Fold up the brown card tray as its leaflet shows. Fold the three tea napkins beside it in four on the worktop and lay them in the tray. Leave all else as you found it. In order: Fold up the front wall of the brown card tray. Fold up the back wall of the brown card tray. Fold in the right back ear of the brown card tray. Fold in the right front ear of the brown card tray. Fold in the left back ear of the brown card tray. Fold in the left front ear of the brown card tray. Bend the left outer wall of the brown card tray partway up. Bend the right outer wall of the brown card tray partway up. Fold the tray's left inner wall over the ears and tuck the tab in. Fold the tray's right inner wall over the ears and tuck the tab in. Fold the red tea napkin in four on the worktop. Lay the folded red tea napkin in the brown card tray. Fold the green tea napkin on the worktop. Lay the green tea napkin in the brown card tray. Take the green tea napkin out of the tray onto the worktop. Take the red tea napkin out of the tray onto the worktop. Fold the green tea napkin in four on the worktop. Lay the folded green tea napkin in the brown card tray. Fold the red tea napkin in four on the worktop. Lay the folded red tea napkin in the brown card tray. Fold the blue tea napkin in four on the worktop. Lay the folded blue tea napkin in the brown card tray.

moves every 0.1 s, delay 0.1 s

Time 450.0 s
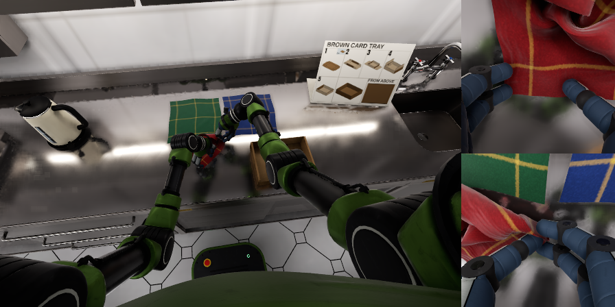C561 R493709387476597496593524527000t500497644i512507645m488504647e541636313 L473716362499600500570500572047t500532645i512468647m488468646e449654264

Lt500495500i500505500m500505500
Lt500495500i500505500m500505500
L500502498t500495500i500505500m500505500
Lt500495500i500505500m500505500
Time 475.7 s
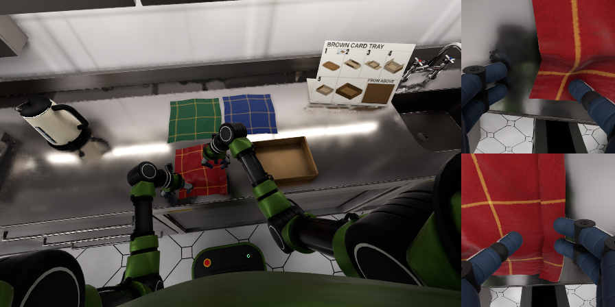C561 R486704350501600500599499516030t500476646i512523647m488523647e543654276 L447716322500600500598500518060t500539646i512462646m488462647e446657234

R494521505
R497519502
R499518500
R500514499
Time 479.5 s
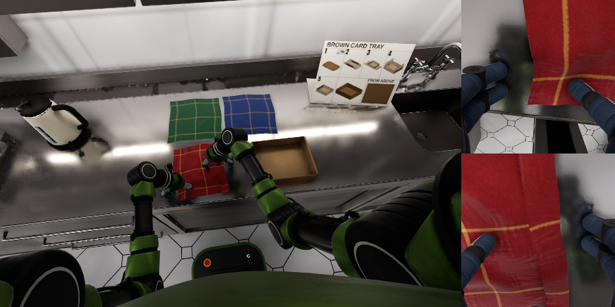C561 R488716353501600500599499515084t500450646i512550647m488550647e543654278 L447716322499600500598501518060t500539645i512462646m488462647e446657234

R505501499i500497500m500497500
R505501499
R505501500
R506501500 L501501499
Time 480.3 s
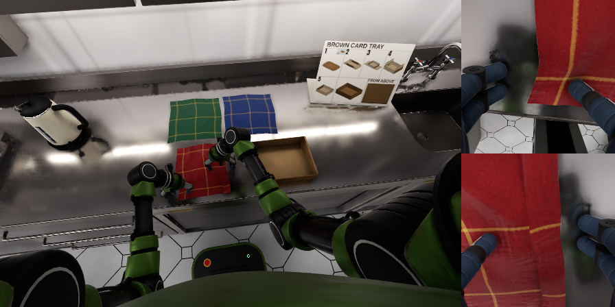C561 R491716353501600500599499515079t500450646i512546647m488547647e544654278 L447716322499600500598501518060t500539645i512462646m488462646e446657234

R504501499
Rm500501500
hold
hold
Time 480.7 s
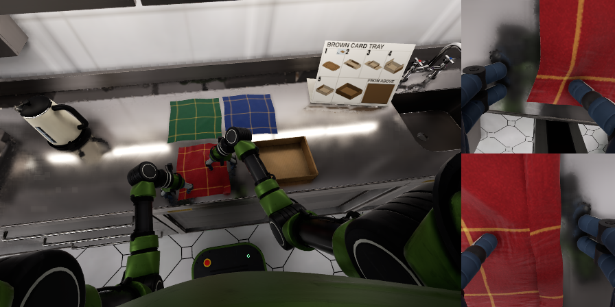C561 R492716353501600500599499515079t500450646i512546647m488547647e545654277 L447716322499600500598501518060t500539645i512462646m488462646e446657234

Lt500500501
Li500500501
hold
R500499499i500501500 L500500499
R500493499e500492500 L500494499e500492500
R500483499e500483500 L500485499t500501500m500501500e500483500
R500473499t500497500i500504500m500504500e500475500 L500474499i500500499e500475500
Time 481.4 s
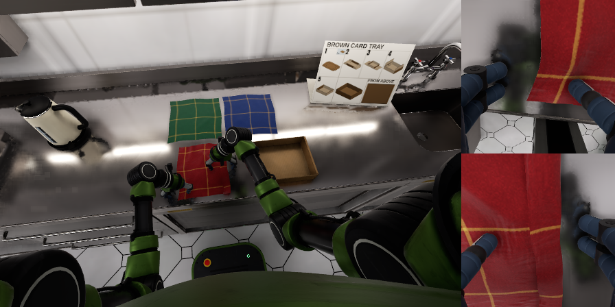C561 R492715353501600500599499515079t500451646i512547647m488547647e545654277 L447715322500600500598500518061t500539646i512462647m488460647e446657234

R501468499t500491500i500510500m500510500e500472500 L501468499m500502500e500472501
R501468498e500472500 L501467498e500472501
R501473499e500472500 L501472499e500472501
R500482499e500477500 L500482499t500499500e500477501
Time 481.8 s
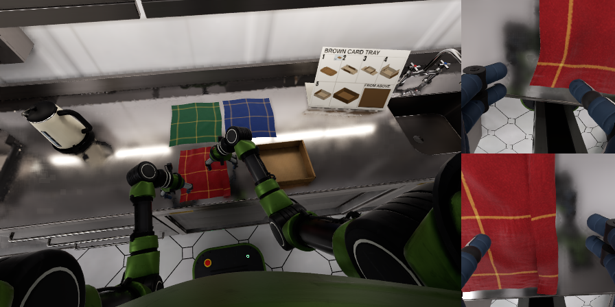C561 R492712352501600500599499515096t500443646i512556647m488556647e544652276 L446712321500600500598500518061t500540646i512462646m488461647e446655233

hold
hold
hold
hold
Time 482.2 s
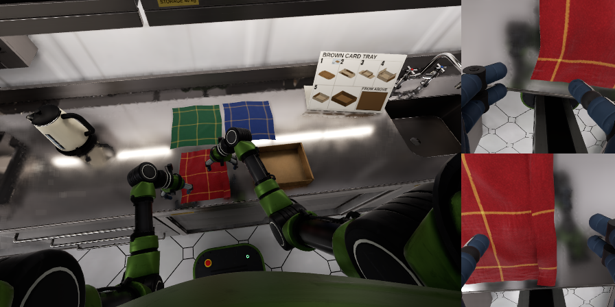C561 R489716353501600500599499516098t500442646i512557647m488557647e542653277 L444716321500600500598500519060t500539646i512462646m488462647e445656233

hold
R501499499
Rt500501500i500499500m500499500 L501499499i500501501m500501500
R501499497t500509500i500490500m500491500 L500497506
R501498493t500510500i500489500m500490500 L499495515
R502498490501501500500t500510500i500489500m500489500 L497493524500501500500m500501500
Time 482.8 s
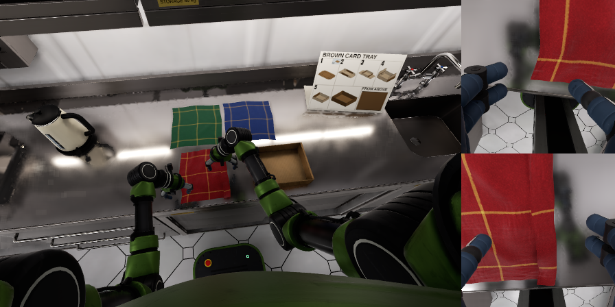C561 R489715353501600500599499516088t500447646i512551647m488552647e542653277 L444715322500600500598500519059t500539646i512463647m488462647e444656233

R502498488t500510500i500489500m500489500 L497493529
R502499487t500510500i500496500m500490500 L497492532
R501498486t500506499i500495499m500496499 L497492534500501500500
R501499484t500501500i500498500 L497492536500501500500
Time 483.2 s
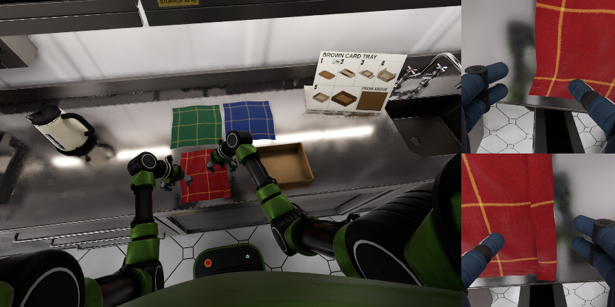C561 R490715349501600501599499515064t500459646i512541647m488540647e544654274 L443713331500600500598500518059t500539646i512463647m488463647e443656241

R501498484500501501500t500505499i500496499m500496499 L498493538500502500500
R500499484t500516497i500489499m500487499 L499494540
R500499484t500503499i500498500m500498500 L500495542
R499499485t500496501 L503497543500501500500
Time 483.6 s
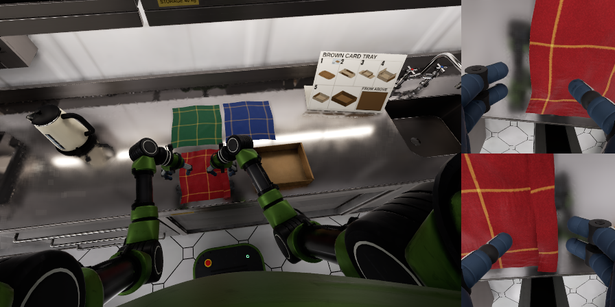C561 R490715345500600500599499514047t500469644i512534646m488532646e545655270 L442712343500600500599500517059t500539646i512463647m488463647e441655253

R498499485500501500500m500505501 L507498544
R496500485 L516501545500502500500t500499500
R494500486 L525503546
R491501486 L533504542
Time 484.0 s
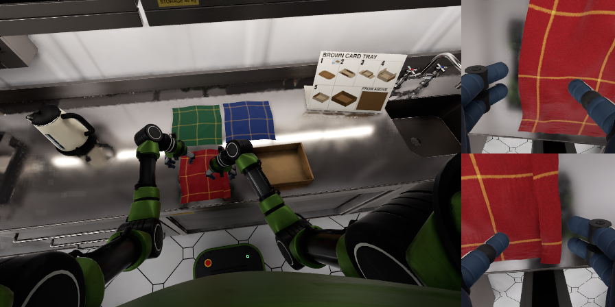C561 R489715340500600501599500513057t500462646i512536646m488537647e547656266 L444712357500600499599500515059t500539646i512463647m488463647e439652267

R488501487 L537505535501501501500
R484502488 L536505525
R482502489 L533506516
R480502489500501500500 L529506510501501500500
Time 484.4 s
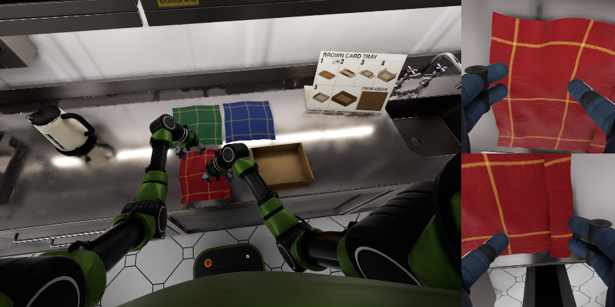C561 R485715336501600500599499513058t500462646i512537646m488537647e547656264 L455713368499600499599501514058t500538646i512463647m488463647e441647279

R480502490 L525506507
R480502491 L522505505
R481503492 L520505504
R481503494 L518505503
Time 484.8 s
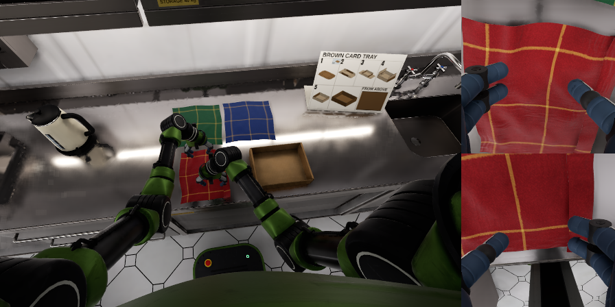C561 R479716333501600500599499513058t500462646i512537646m488537647e546656265 L463715371499600500599501513058t500538646i512463647m488463647e444645283

R483503494 L517505502500501500500
R487502495 L512504501
hold
L503500499
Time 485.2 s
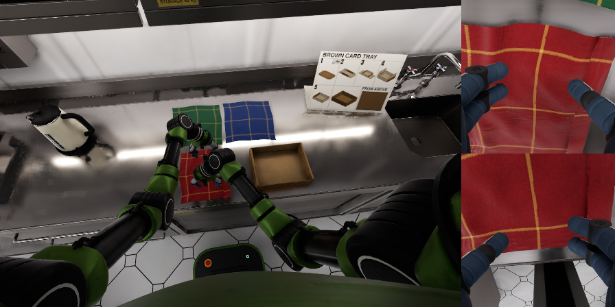C561 R474717332501600500599499513058t500462646i512537646m488537647e544655266 L468717372499600500599501513058t500538646i512463647m488463647e446644285

R499499499
hold
hold
R501502500 L500502499
R501506500 L500505499
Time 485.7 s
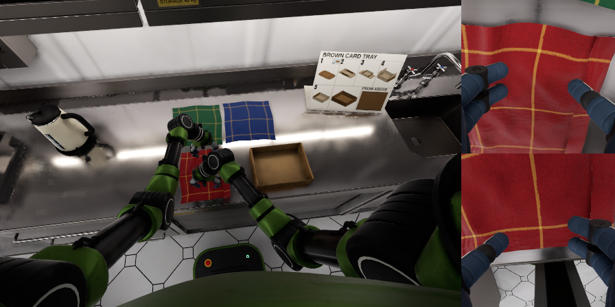C561 R473717332501600500599499513058t500462646i512537646m488537647e544655266 L468717372499600500599501513058t500538646i512463647m488463647e446644285

R501510499 L500509499500499500500
R501512499500499500500 L500511499
R501514499 L500514499
R501515499 L500515499
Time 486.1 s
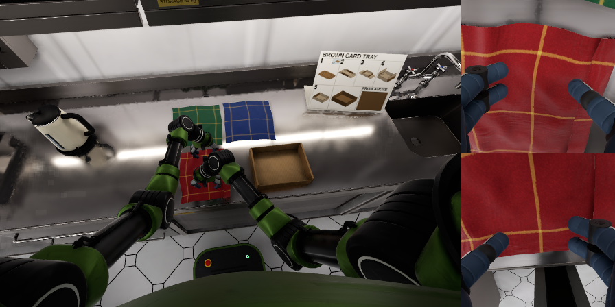C561 R473720332501600500599499513058t500462646i512537646m488537647e544655266 L468720372499600499599501513058t500538646i512463647m488463647e446643286

R501516499 L500516499501499499500
R500515500500499500500 L499515499
R501514499 L499513499
R500511499 L499511499
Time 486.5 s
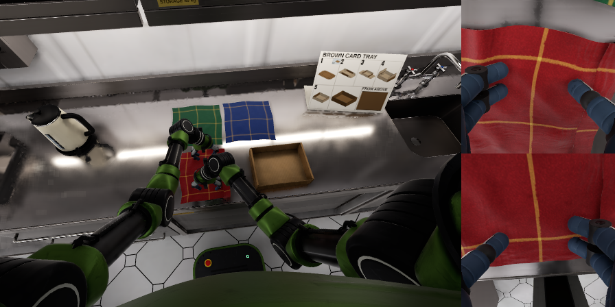C561 R473725332501600500599499514058t500462646i512537646m488537647e543655267 L468725372500600500599500514058t500538646i512463647m488463647e446643287

R501507499
hold
hold
hold
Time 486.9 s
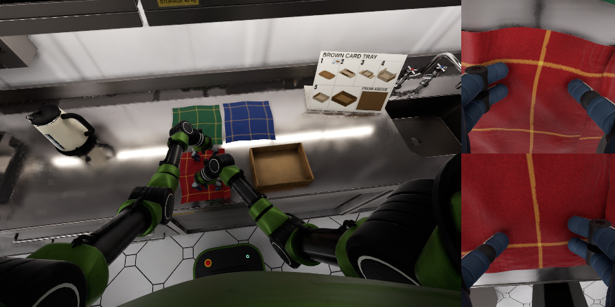C561 R474728332501600500599499514058t500462646i512537646m488537647e543655267 L468728372500600500599500514058t500538646i512463647m488463647e446642288

R500500499
R500501499 L501501499
R500502499 L501502499
R500502499 L501503499
R500502499 L500502499
R500502499 L500502499
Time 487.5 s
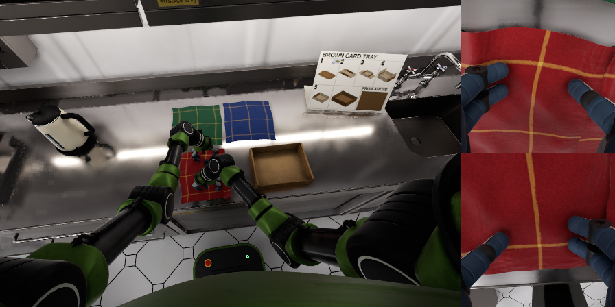C561 R473728332501600500599499514058t500462646i512537646m488537647e543655267 L468728372500600500599500514058t500538646i512463647m488463647e446642288

R500503499 L500503498
hold
Li500500499
Lt500500499
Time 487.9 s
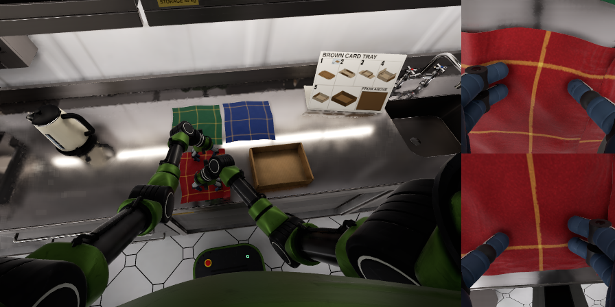C561 R473729332500600500599500514057t500462646i512537646m488537647e543655268 L468729372500600501599500514058t500538646i512463647m488463647e446641289

Rt500499500
Lm500501500
hold
Rt500504500i500496500m500496500 Lt500496500i500504500m500504500
Rt500505500i500495500m500495500 Lm500505500
Ri500495500m500495500 Lt500495501i500505501
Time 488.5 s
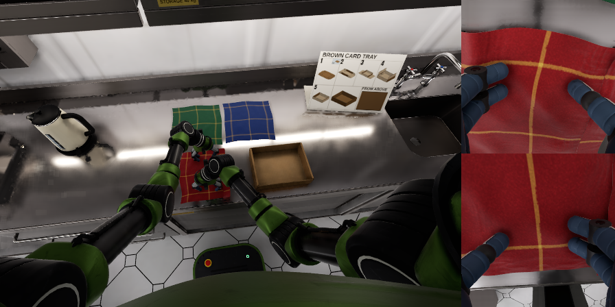C561 R473729332500600500599500514057t500463645i512536646m488537647e542655268 L468729373499600500599501514057t500537645i512464646m488463646e446641289

R501501499t500505500i500495500m500495500 Lt500495501i500504501m500504501
Rt500505500i500495500m500495500 Li500504500m500504500
R501502499t500505500i500495500m500495500 L500503498t500495500i500505500m500505500
Rt500505500i500495500m500495500 Lt500494500i500505500m500505500
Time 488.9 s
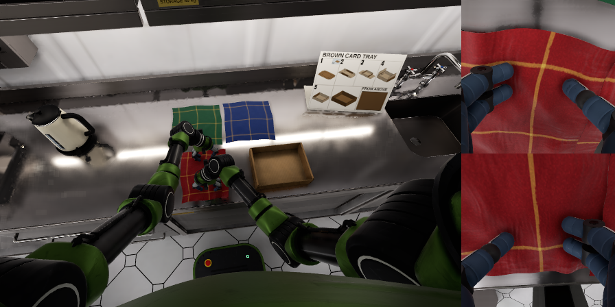C561 R473729332500600500599500514045t500468645i512530647m488531647e543655268 L468729373500600501599500514047t500533646i512469647m488468646e446641289

Rt500505500i500495500m500495500 Li500505500m500504500
Rt500505500i500495500m500495500 Lt500494499i500505500m500504500
Rt500505500i500495500m500495500 L499502497t500494499i500505500m500504500
Rt500505500i500495500m500495500 Li500504500m500504500
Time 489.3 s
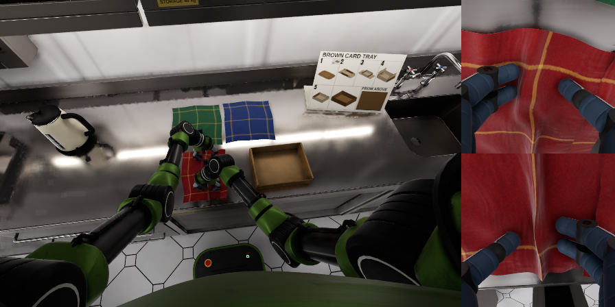C561 R473729333500600500599500514034t500474645i512524646m488525647e542655268 L468729373500600501599500514037t500528646i512475646m488473646e446641290

Rt500504500i500495500m500495500 Lt500496500i500504500m500504500
Rt500504500i500495500m500495500 L500503498t500496500i500504500m500504500
Rt500504500i500496500m500495500 Li500504501m500504501
Rt500504500i500496500m500496500 L500502498t500496501i500504501m500504501
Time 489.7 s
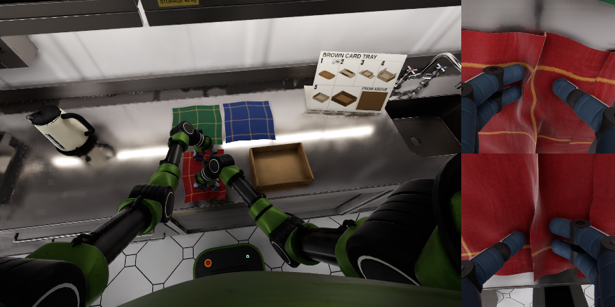C561 R473729332500600500599500514023t500479645i512519646m488519646e543655268 L468729373500600501599500514027t500523645i512479646m488477646e446641289

Rt500504500i500496500m500496500 Lt500496501i500504501m500504501
R501503499i500496500m500496500 Lt500495500i500505500m500504500
Rt500503500i500496500m500496500 Lt500494500i500506500m500505500
R501502499t500503501i500496501m500496501 Lt500494500i500505500m500505500
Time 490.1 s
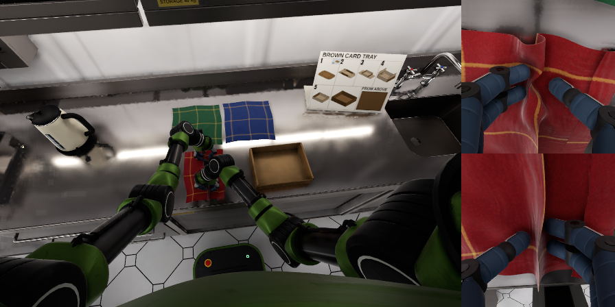C561 R473729333500600500599500514013t500484645i512514646m488514646e542655268 L468729373500600501599500514018t500519646i512484647m488482647e446641290

Rt500503501i500496501m500496501 Lt500494500i500505500m500505500
Rt500503500i500496500m500496500 Lt500494500i500506500m500505500
Rt500504500i500495500m500495500 Lt500494500i500506500m500505500
Rt500504500i500495500m500495500 Lt500494500i500506500m500505500
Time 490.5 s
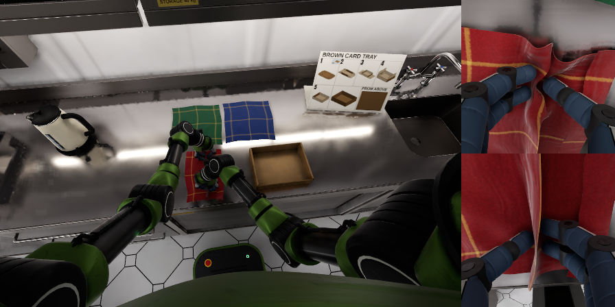C561 R473729333500600500599500514004t500488645i512509647m488509647e542655268 L468729373500600501599500514007t500513646i512490647m488487647e446641290

Ri500495500m500495500 Lt500494500i500506500m500505500
Rt500499500i500495500m500494500 Lt500493499i500506500m500506500
Ri500494500m500494500 L499503497t500492499m500506500
Rt500506498i500495498m500495498 Lt500497499i500503499m500506500
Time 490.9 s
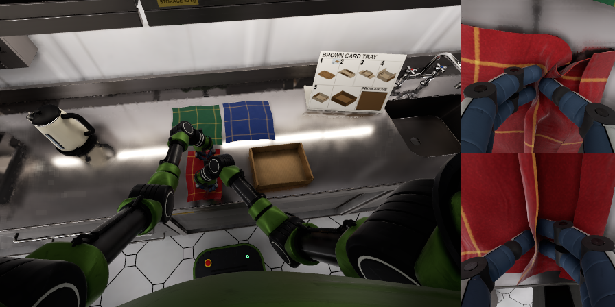C561 R473729333500600500599500514000t500489646i512505647m488506647e542655268 L468728373500600501599500514000t500509647i512495648m488492647e446641290

R500502499t500519491i500488493m500488493 Lt500495498i500504498m500503499
Rt500529484i500480488m500480488 L499503497t500484492i500513494m500511494
Rt500529482i500478487m500479487 Lt500473485i500521489m500519490
R500501498 Lt500466478i500527484m500525485
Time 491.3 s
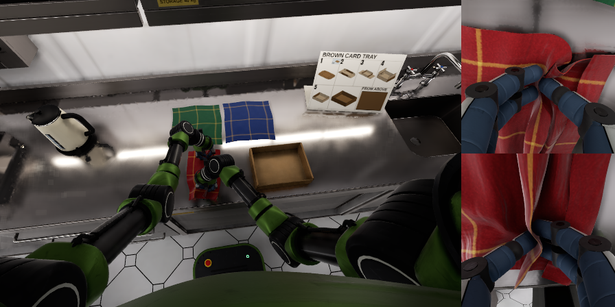C561 R473729333501600500599499514000t500491644i512503646m488502646e542655268 L468728373500600501599500514000t500509647i512496648m488494647e446641289

R501502498t500527483 Lm500524486
Rm500480488 Lt500468479
hold
R500503498
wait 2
R501502498
hold
L499503498
R501503498
hold
L500502498
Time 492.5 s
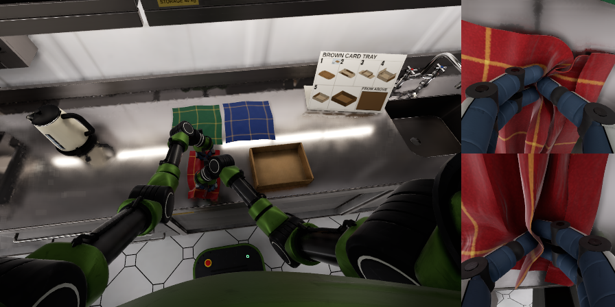C561 R473729333500600501599500514000t500492644i512502646m488502645e543655268 L468728373500600501599500514000t500507646i512496647m488495647e446642289

hold
hold
R501502498
L500503498
hold
R501503498
L500502498
hold
hold
hold
R501502498
L499503498
hold
R501503498
L500502498
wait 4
R501498498 L499499498499500500500
R501493498499500500500 L499495498
R501488498 L499490499
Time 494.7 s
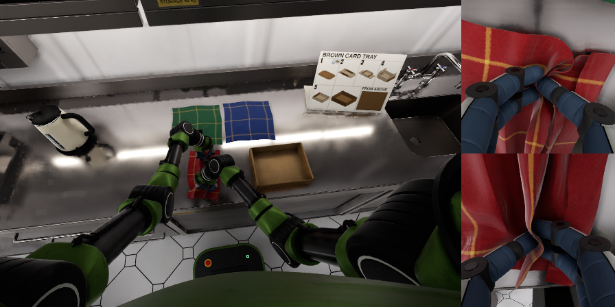C561 R473729333500600500599499514000t500492644i512502646m488502645e543655268 L468728372500600501599500514000t500507646i512496647m488495647e446642289

R500484498 L500486499
R500483498 L500483499
R500483497 L500482499500499500500i500526485
R501482498500499500500 L500481499
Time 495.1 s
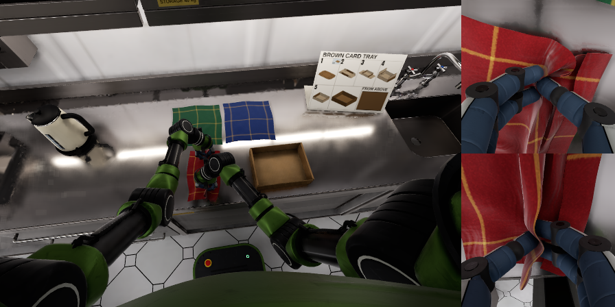C561 R474724332500600500599500514000t500492644i512502646m488502645e543655267 L468724372500600500599500514000t500507646i512496647m488496646e446642287

R501482498 L499481499
R501481499 L499481499
R500479498500499500500 L499479499500499500500
R500478498500498500500 L499478499
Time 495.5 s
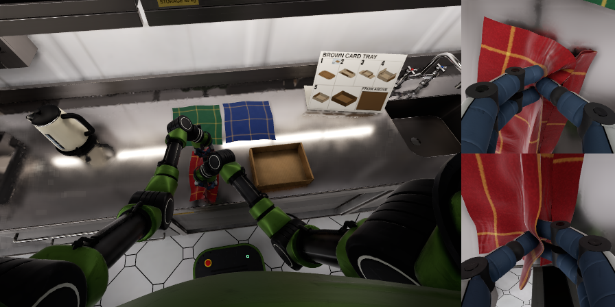C561 R474719332500600500599500515000t500492644i512502646m488502645e544655266 L467719372500600500599500515000t500507646i512496647m488496646e446644285

R500476497 L498476498500498500500
R501475497500497500500 L496474497500497500500
R501473496500496500500 L494472496500495500500
R501472495499494500500 L492471495500494500500
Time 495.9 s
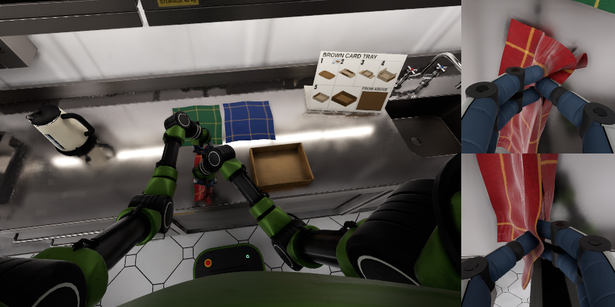C561 R474712331500600500599500517000t500492644i512502646m488502645e544655266 L467712371500600500599500517000t500507646i512496647m488496646e446645283

R501472495499492500500 L490471494500492500500
R501474494500491500500 L489475493500491500500
R501478494500490500500 L488478492500490501500
R501484493500490500500 L487483491500490501500
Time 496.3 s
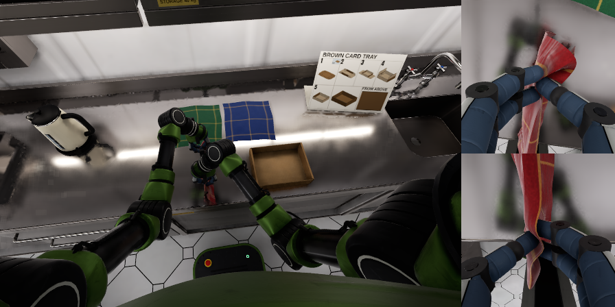C561 R474703330500600500597500525000t500492644i512502646m488502645e544655266 L464703370500600500597500525000t500507646i512496647m488496646e445647279

R501488494500489500500 L487487490500490500500
R501492493500489500500 L486491490500489500500
R501493493500488500500 L485493489500488500500
R501494493499488500500 L484494488500487500500
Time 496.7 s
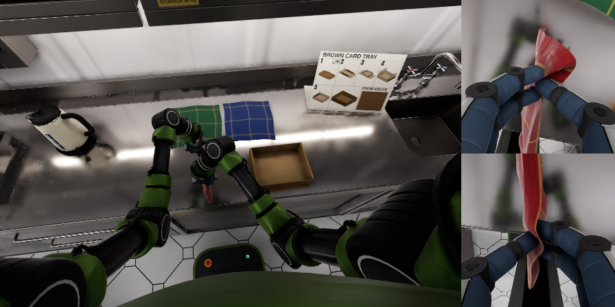C561 R474699329500600500593500536000t500492644i512502646m488502645e543655267 L460699367500600499593500536000t500507646i512496647m488496646e444649275

R501494493500488500500 L483494487500487500500
R500495494500487500500 L483495487500487500500
R500495494500487500500 L483495486500487500500
R500496494500487500500 L483496486500487501500
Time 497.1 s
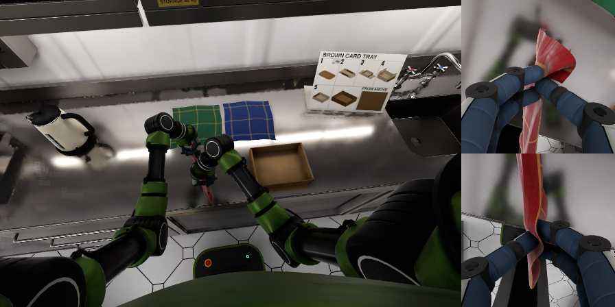C561 R474698327500600500588500548000t500492644i512502646m488502645e543655268 L455698363500600499588500548000t500507646i512496647m488497646e442651269

R500497494500487500500 L484497486500487501500
R500497494500488500500 L484497486500487501500
R500498495500488499500 L485497486500488500500
R500498495500488499500 L486498486500488500500
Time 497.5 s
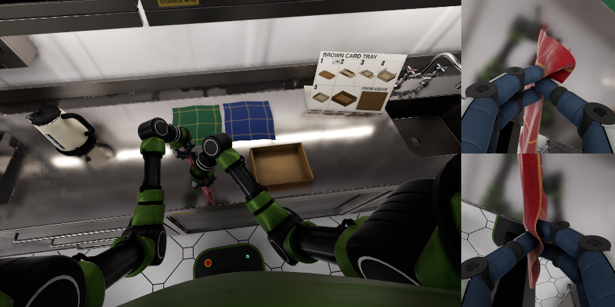C561 R474697326500600500581500559000t500492644i512502646m488502645e542655269 L450697359500600499581500559000t500507646i512496647m488497646e442653264

R500499495499489499500 L486498486500489500500
R500499495499489500500 L487499487500489500500
R500499496500489500500 L487499487500489500500
R499499496500490500500 L488500487500489501500
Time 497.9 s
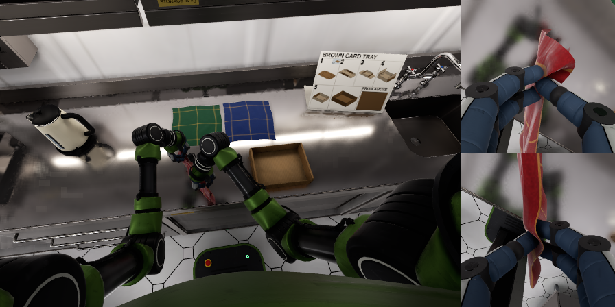C561 R474696325500600499573500568000t500492644i512502646m488502645e540654270 L446696354501600499573500568000t500507646i512496647m488497646e442654259

R499500496500490500500 L488499488501490501500
hold
L495499495
L498500498500498500500
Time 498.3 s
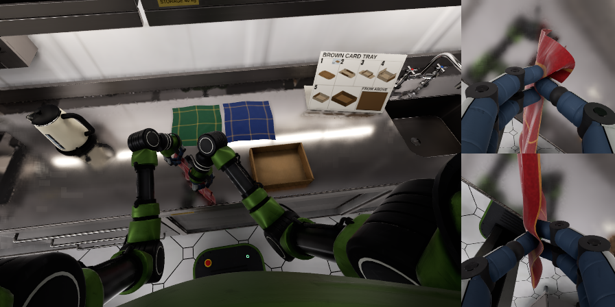C561 R473696324500600500566500575000t500492644i512502646m488502645e539654271 L443696351500600499566500575000t500506646i512496647m488497646e442655254

L499500499
hold
hold
hold
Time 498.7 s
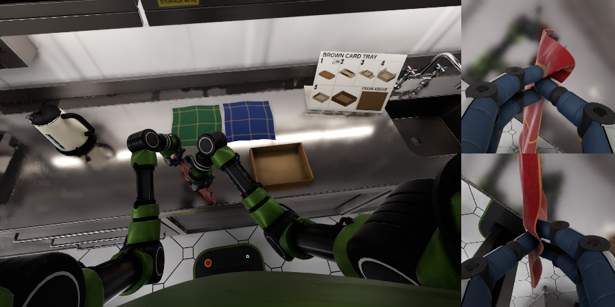C561 R473696324500600500566500575000t500492644i512502646m488502645e539654272 L442696351501600499566500575000t500506646i512496647m488497646e442655253

hold
hold
hold
R503503500 L501502501
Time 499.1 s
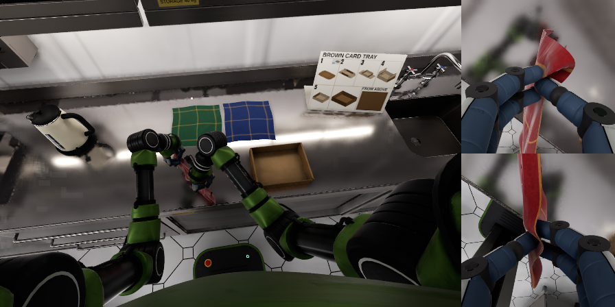C561 R473696324500600500566500575000t500492644i512502646m488502645e539654272 L442696351501600499566500576000t500506646i512496647m488497646e442655253

R505506502 L503505503501500501500
R506509503 L504508504
R507510504 L505509505500499502500
R508511505500499501500 L506510506
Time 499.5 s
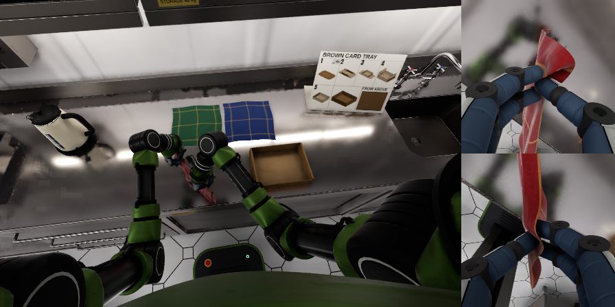C561 R474698325500600499566500575000t500492644i512502646m488502645e539654272 L443698352500600500566500575000t500506646i512496647m488497646e442655253

R509511505 L507510507
R510512506499500501500 L508512507499500501500
R510513507499500501500 L508513508
R511514508498500501500 L509514510499500501500
